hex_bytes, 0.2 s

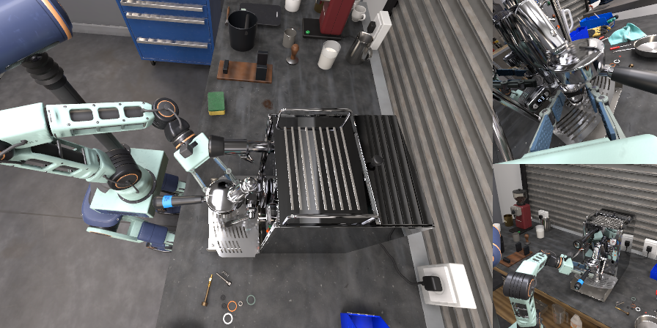R -30 641 220, 62 46 -64, -75 8 -66, 50. Camera 779, 3 89 45, 100 -3 0

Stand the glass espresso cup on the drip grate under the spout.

7E481A8457C894C759B58
